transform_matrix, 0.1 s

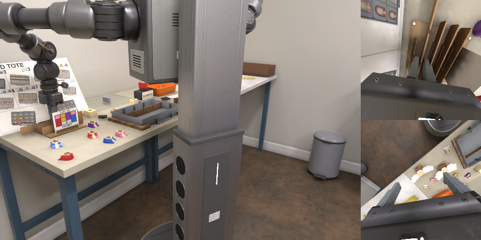R 412 -388 315, 0 0 -100, 0 100 0, 110. L 443 419 37, 0 0 -100, -91 -41 0, 13. Base. Camera -782 494 425, 82 -47 -33, -50 -87 1
right matrix: -1.000 0.000 0.000 0.412 0.000 1.000 0.000 -0.388 0.000 0.000 -1.000 0.315; gripper: 0.110
left matrix: 0.414 -0.910 -0.001 0.443 -0.910 -0.414 -0.002 0.419 0.002 0.002 -1.000 0.037; gripper: 0.013
base: 0.000 0.000 0.000

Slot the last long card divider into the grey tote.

left matrix: 0.414 -0.910 0.000 0.443 -0.910 -0.414 -0.003 0.419 0.002 0.002 -1.000 0.037; gripper: 0.000
